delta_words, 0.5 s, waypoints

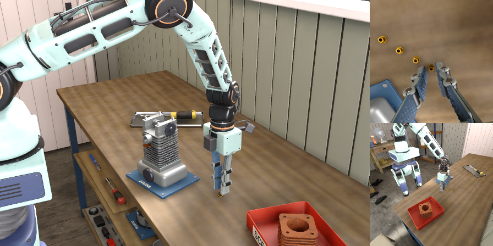R 87 643 997, 0 100 1, 56 1 -83, 21. Base. Camera 680, -1 41 91, 100 3 0

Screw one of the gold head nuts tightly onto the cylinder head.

R left 1 down 14 tipaway 0 close 21
